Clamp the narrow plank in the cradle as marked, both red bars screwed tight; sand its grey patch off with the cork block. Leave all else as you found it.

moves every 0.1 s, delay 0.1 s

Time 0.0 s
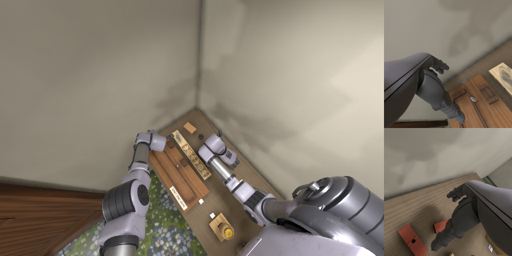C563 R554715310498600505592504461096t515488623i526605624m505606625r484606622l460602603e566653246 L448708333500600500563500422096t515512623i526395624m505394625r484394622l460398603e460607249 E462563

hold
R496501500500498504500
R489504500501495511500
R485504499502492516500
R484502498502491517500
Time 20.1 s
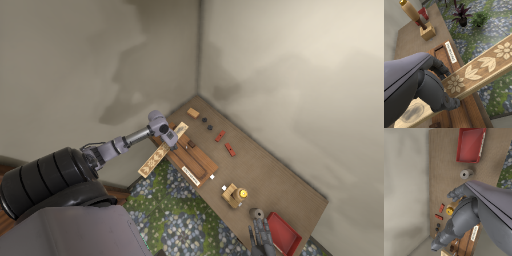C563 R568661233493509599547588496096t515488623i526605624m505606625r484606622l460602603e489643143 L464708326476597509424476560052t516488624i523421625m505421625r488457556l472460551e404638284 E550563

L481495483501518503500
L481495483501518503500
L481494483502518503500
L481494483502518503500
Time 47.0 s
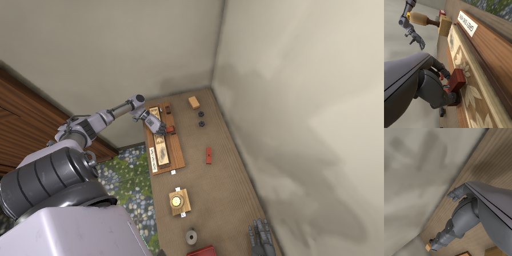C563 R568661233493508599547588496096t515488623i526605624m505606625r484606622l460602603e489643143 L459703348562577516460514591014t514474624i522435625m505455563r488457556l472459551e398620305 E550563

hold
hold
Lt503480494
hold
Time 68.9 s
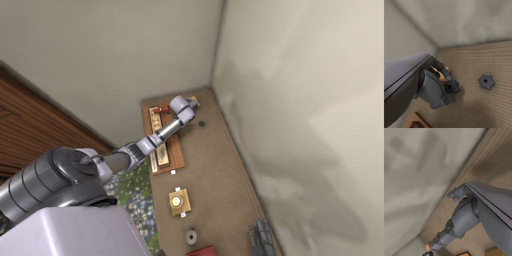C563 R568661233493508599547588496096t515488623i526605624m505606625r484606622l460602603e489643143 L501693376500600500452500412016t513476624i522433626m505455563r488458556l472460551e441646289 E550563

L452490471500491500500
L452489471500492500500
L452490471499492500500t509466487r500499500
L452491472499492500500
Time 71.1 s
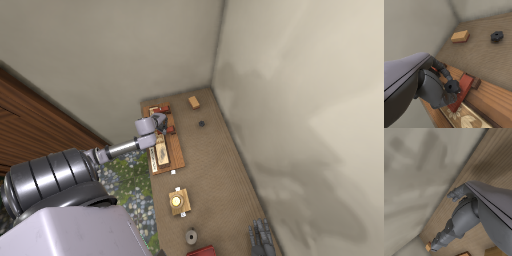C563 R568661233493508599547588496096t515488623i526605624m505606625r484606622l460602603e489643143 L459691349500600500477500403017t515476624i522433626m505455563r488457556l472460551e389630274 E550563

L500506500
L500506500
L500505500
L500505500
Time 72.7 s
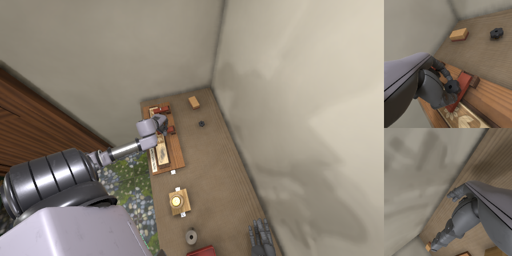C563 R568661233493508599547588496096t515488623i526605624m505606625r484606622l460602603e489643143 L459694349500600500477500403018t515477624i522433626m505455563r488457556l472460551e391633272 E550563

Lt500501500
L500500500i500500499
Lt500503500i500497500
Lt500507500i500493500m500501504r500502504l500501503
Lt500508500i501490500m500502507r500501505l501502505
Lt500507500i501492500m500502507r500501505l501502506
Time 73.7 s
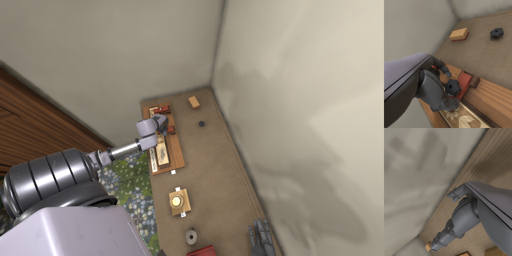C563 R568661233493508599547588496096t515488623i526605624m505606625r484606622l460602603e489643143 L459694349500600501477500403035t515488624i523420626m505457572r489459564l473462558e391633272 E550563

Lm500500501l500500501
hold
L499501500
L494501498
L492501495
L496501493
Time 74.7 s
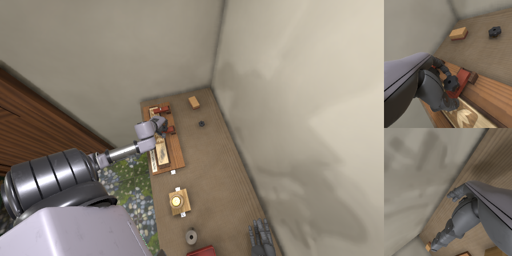C563 R568661233493508599547588496096t515488623i526605624m505606625r484606622l460602603e489643143 L458694346500600501477501403035t515488624i524418626m505457574r489460566l473462559e390632270 E550563

L505501478
L496501476i499506500
L484501480i499507500
L474501490500500501500i499508500
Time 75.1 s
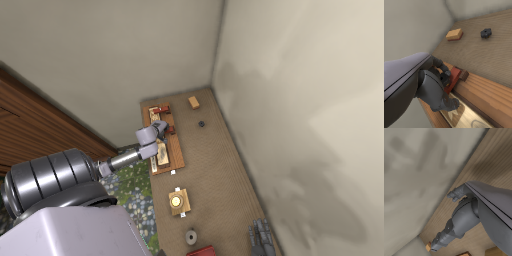C563 R568661233493509599547588496096t515488623i526605624m505606625r484606622l460602603e489643143 L461694338500600501477501403037t515488624i524415626m505457574r489460566l473462559e392635262 E550563

L469502502i499507500
L475501517i500501500
L488500524i500498500
L503500525i500495500
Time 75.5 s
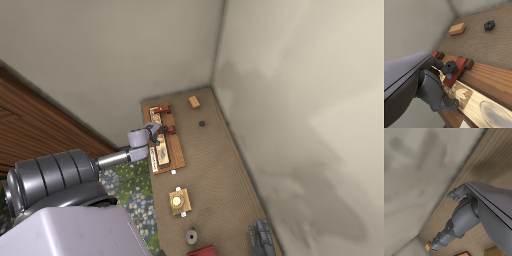C563 R568661233493509599547588496096t515488623i526605624m505606625r484606622l460602603e489643143 L452695336499600501477501403032t515488625i523426625m505457574r489460566l473462559e382625266 E550563

L514500520i500493500
L523500510i501491500
L526499499i501492500
L526500489i500497500
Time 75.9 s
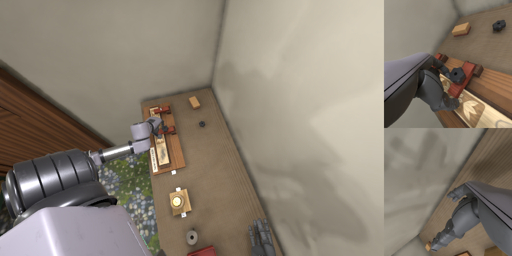C563 R568661233493508599547588496096t515488623i526605624m505606625r484606622l460602603e489643143 L454695346499600501478501403034t515488625i524419625m505457574r489460566l473462559e386628271 E550563

L517501482i500502500
L503501478i499504501
L493501478i499506501
L482501483i499509500
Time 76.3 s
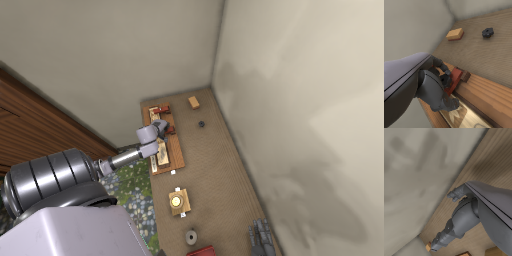C563 R568661233493508599547588496096t515488623i526605624m505606625r484606622l460602603e489643143 L461695341499600501477501403038t515488624i524413625m505457574r489460566l473462559e393636263 E550563

L473501492i499511500
L468502506i499509500
L474501519i500502500
L492500526i500498500
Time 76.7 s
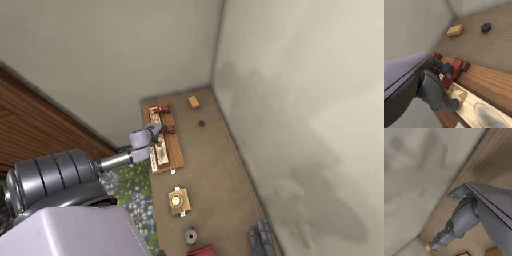C563 R568661233493509599547588496096t515488623i526605624m505606625r484606622l460602603e489643143 L453695336499600501476501403032t515488624i523425626m505457574r489460566l473462559e384627264 E550563

L506500525i500495500
L517500516i500495500
L523500505i500494500
L527500496i500494500
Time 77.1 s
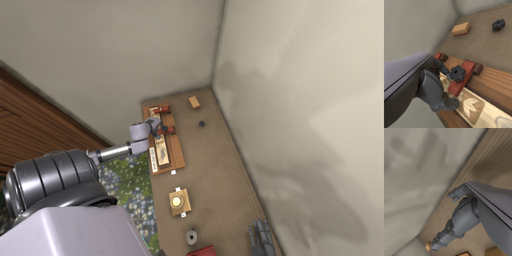C563 R568661233493508599547588496096t515488623i526605624m505606625r484606622l460602603e489643143 L451695344499600501477500403032t515488625i523425625m505457574r489460566l473462559e384627272 E550563

L525500487
L513501480i500503500
L501501477i499505500
L490501478i499507500
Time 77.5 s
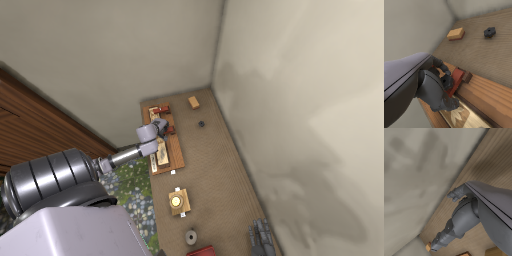C563 R568661233493508599547588496096t515488623i526605624m505606625r484606622l460602603e489643143 L460695343499600501478501403037t515488625i524414625m505457574r489460566l473462559e393636264 E550563

L480501484i499508500
L471501495i499509500
L468501509
L479500521
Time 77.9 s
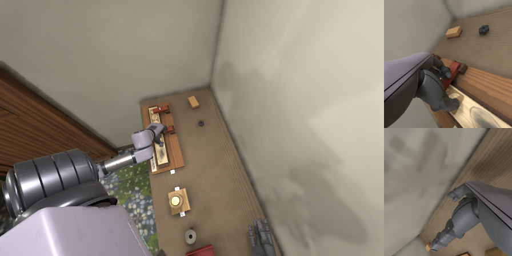C563 R568661233493509599547588496096t515488623i526605624m505606625r484606622l460602603e489643143 L455695335500600501476501403032t515488624i523424625m505457574r489460566l473462559e386630262 E550563

L495500526i500497501
L510500522i500494501
L520500515i501492501
L525500504i501492500
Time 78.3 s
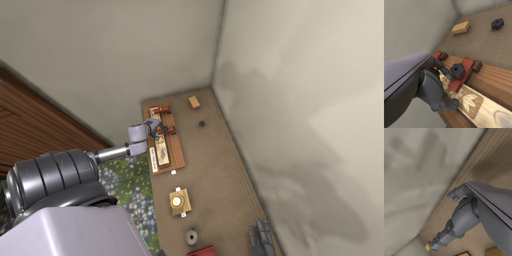C563 R568661233493508599547588496096t515488623i526605624m505606625r484606622l460602603e489643143 L451695344499600501477501403031t515488625i523426626m505457574r489460566l473462559e383625271 E550563

L526500494i500495500
L521501484i500500499
L511501479
L499501477i499505500
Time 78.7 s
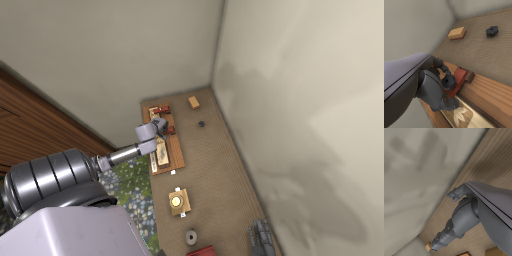C563 R568661233493508599547588496096t515488623i526605624m505606625r484606622l460602603e489643143 L460695343499600501478501403037t515488625i524413626m505457574r489460566l473462559e392635266 E550563

L488501479i499508500
L477501487i499510500
L470501498i499510500
L469501513i499506500
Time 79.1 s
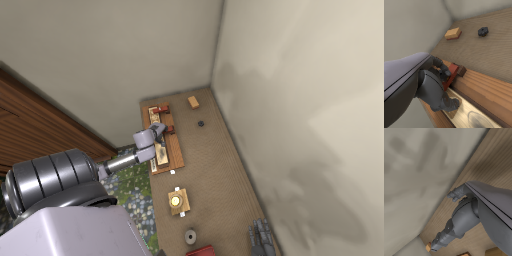C563 R569661233493509599547588496096t515488623i526605624m505606625r484606622l460602603e488643143 L458695335501600501476501403035t515488624i524418625m505457574r489460566l473462559e388633260 E550563

L482500523i500499500
L500500525i500496500
L512500521i500493501
L521500512i501491501
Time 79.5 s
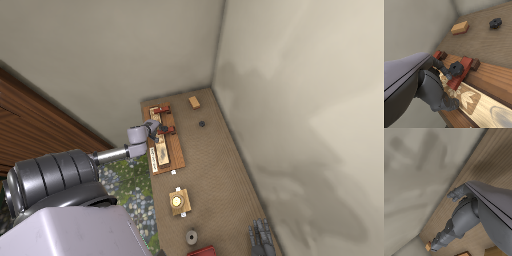C563 R568661233493508599547588496096t515488623i526605624m505606625r484606622l460602603e489643143 L450696342499600501477501403030t515488625i523428625m505457574r489460566l473462559e382624270 E550563

L526500501i501492501
L527500491i500496500
L521501484
L508501478i499504500
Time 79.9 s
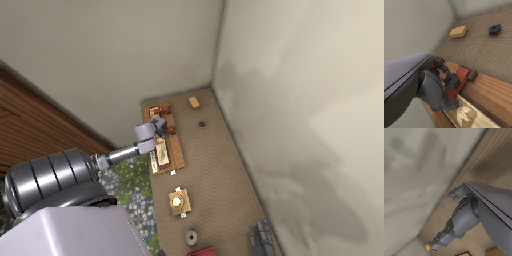C563 R568661233493508599547588496096t515488623i526605624m505606625r484606622l460602603e489643143 L459696344499600501478501403037t515488625i524414626m505457574r489460566l473462559e391634267 E550563

L496500476i499505500
L483501479i499507500
L473501488i499509500
L465501501i499510500
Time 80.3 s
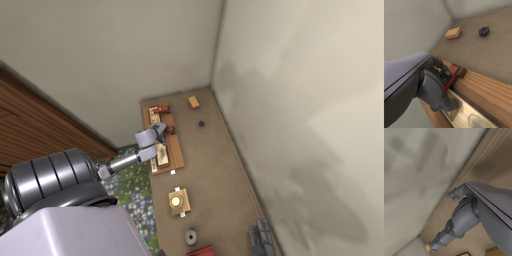C563 R569661233493509599547588496096t515488623i526605624m505606625r484606622l460602603e489643143 L459696336500600501477501403038t515488624i524413626m505457574r489460566l473462559e391634260 E550563

L460501514i499511500
L466502530i499505499
L494499536i500498500
L522500525i500496500
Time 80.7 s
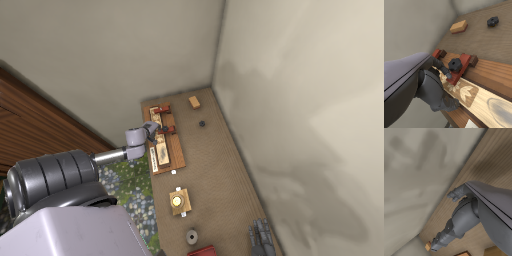C563 R568661233493508599547588496096t515488623i526605624m505606625r484606622l460602603e489643143 L447696340499600501476501403032t515488625i523424625m505457574r489460566l473462559e380622270 E550563

L527500511
L518500503i500497500
hold
hold
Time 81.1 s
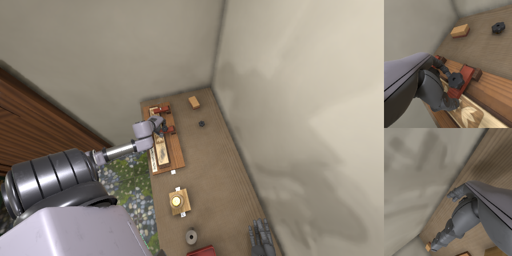C563 R568661233493509599547588496096t515488623i526605624m505606625r484606622l460602603e489643143 L455696347499600501477500403034t515488625i523420625m505457574r489460566l473462559e388630272 E550563

hold
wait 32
L501500501
L503500502500501500500
L506500502
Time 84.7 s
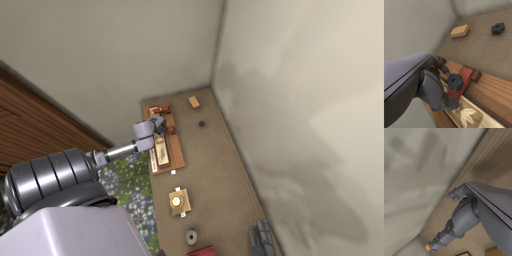C563 R568661233493508599547588496096t515488623i526605624m505606625r484606622l460602603e489643143 L456696348499600501477501403035t515488625i524419625m505457574r489460566l473462559e388630272 E550563

L508500503499501500500t500498500i500502500
L507500502499501500500t500495500i499505500
L505500502t500491500i499508500
L502500501t500489500i499510500
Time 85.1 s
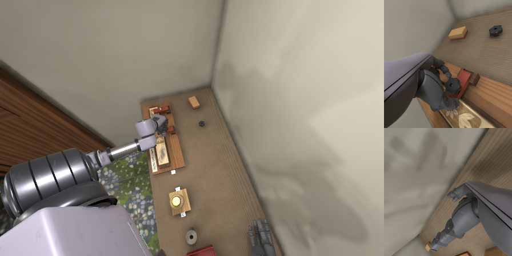C563 R568661233493508599547588496096t515488623i526605624m505606625r484606622l460602603e489643143 L458696349500600500476500403032t515486625i523421626m505457574r489460566l473462559e391632272 E550563

Lt500489500i499511500
Lt500490500i499511500
Lt501495499i500505499
Lt502482494i499517494m500500497r500500498l500500498
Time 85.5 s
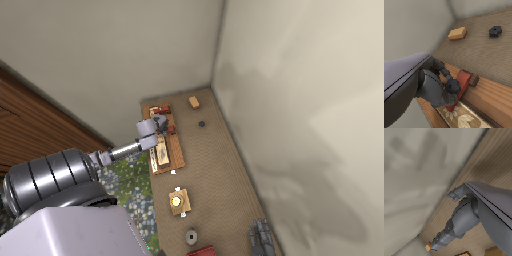C563 R568661233493508599547588496096t515488623i526605624m505606625r484606622l460602603e489643143 L459696349499600500476500403018t514477625i522431626m505457574r489460566l473462559e392633272 E550563

Lt504469488i498528487r500500497
Lt504466487i498531486m500500497l500500497
Lt504465486i497533485m500500497r500500497
Lm500500497r500500497l500500498
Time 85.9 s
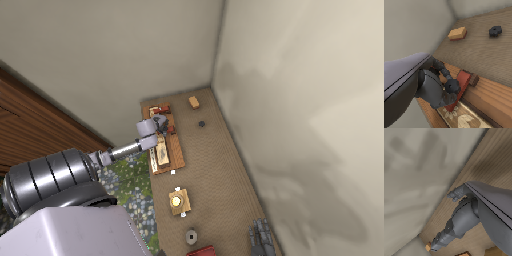C563 R568661233493509599547588496096t515488623i526605624m505606625r484606622l460602603e489643143 L459696349499600500476500403016t514475624i522432625m505456571r489460563l473462557e392633272 E550563

Lm500500497l500500498
Lt505465487m500500497r500500497l500500498
hold
L500499501500502500500m500500497r500499497l500499498
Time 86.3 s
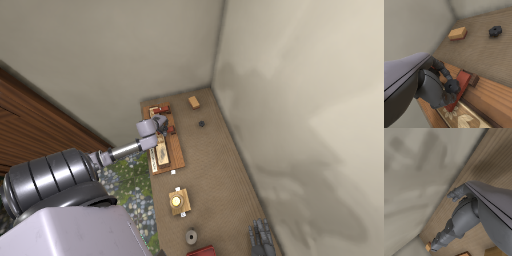C563 R568661233493509599547588496096t515488623i526605624m505606625r484606622l460602603e489643143 L459696349500600500476500403016t513475624i522432625m505456567r489460559l473462554e392633272 E550563

L500499501500508500500
L500499501500514500500
L500499501500517500500t505465486m500499498r500499499l500499498
L500499501500517500500
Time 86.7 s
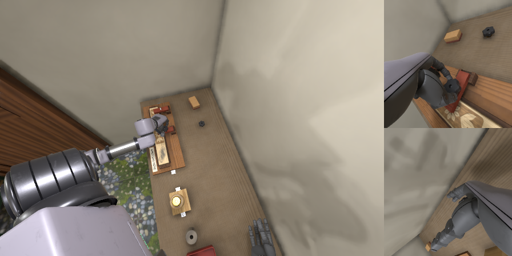C563 R568661233493508599547588496096t515488623i526605624m505606625r484606622l460602603e489643143 L459696349499600500464500407016t516476624i522432625m505456564r488459557l473461553e390631274 E550563

L501500500500518499500
L501500500500518499500
L502499500500518500500t498465486r500499499l500499500
L502500499500518500500
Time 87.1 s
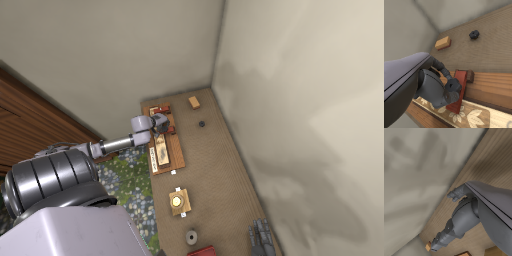C563 R568661233493508599547588496096t515488623i526605624m505606625r484606622l460602603e489643143 L459696349499600500443500418017t520476624i522432625m505455563r488458556l472461551e385624279 E550563

L502500499500514499500
L501499499500510499500
L502500499500508500500t495465486
L502500499500508500500
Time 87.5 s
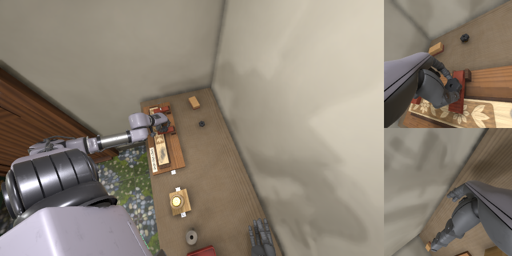C563 R568661233493508599547588496096t515488623i526605624m505606625r484606622l460602603e489643143 L459696350499600501431500428017t521476624i522432625m505455563r488457555l472460551e382620284 E550563

L502499498500507499500
L501500499500507499500
L501500499500508500500
L502500498500508500500t493465486
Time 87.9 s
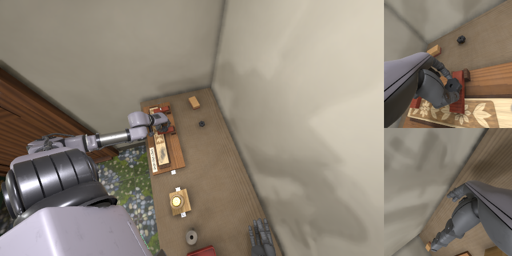C563 R568661233493508599547588496096t515488623i526605624m505606625r484606622l460602603e489643143 L459696350500600501426500433017t520476624i522432625m505455563r488457555l472460551e382618285 E550563

L502500498500508500500
L501500498499508500500
L501500499499508500500
L501500499500508499500
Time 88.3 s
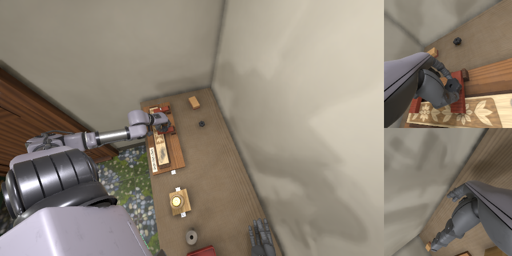C563 R568661233493508599547588496096t515488623i526605624m505606625r484606622l460602603e489643143 L459696350499600500421500439017t520476624i522432625m505455563r488457555l472460551e381617287 E550563

L501499498500509499500t492464486i497532486
L501500499500509500500
L501500499500508500500
L501499499500508500500
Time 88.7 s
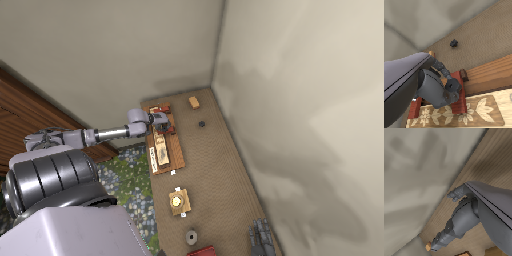C563 R568661233493508599547588496096t515488623i526605624m505606625r484606622l460602603e489643143 L459696350500600501416500446017t520476624i522432625m505455563r488457555l472460551e381615290 E550563

L501500500500500500500t491464486
hold
hold
hold
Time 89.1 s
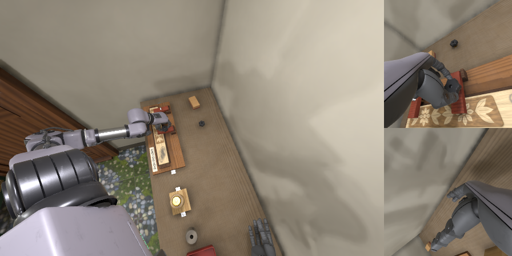C563 R568661233493509599547588496096t515488623i526605624m505606625r484606622l460602603e489643143 L459696350500600501417500445017t518476624i522432625m505455563r488457555l472460551e381615290 E550563

hold
L501500500500500500500t491464486
hold
hold
L500500501
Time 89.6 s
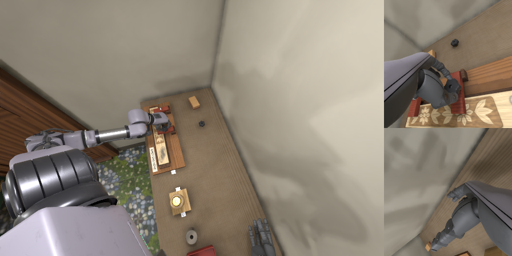C563 R568661233493509599547588496096t515488623i526605624m505606625r484606622l460602603e489643143 L460696349500600501418500443017t517476624i522432625m505455563r488457555l472460551e381616289 E550563

hold
Lt496481495i499517495
Lt499500500i500501500
Lt500501500i500499500
hold
Lt499499500i500499500
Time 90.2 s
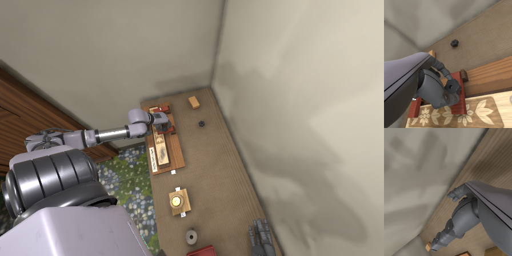C563 R568661233493509599547588496096t515488623i526605624m505606625r484606622l460602603e489643143 L460696350500600501417500444021t518480625i522431626m505455563r488457555l472460551e381615289 E550563

Lt499500500i500499500
Lt499503499i501495500m500500501r500500501
Lt498507499i501491500m500501505r500502505l500502504
Lt498507499m500500506r500501505l501503505
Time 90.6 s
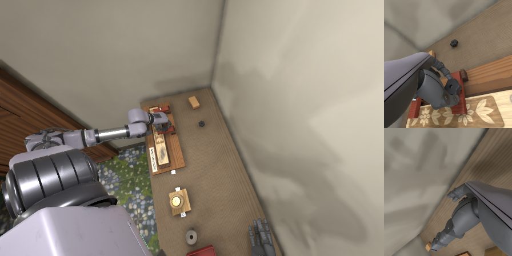C563 R568661233493508599547588496096t515488623i526605624m505606625r484606622l460602603e489643143 L460696350500600501417500444025t517481624i523427626m505455563r488457556l472460551e381615289 E550563

Lt498504500i500496500m500500506r500501505l501502506
Lt499500500m500500506r500501505l500501504
Li500501500m500501505r500501505l500500503
L500497500500501500500r500501504
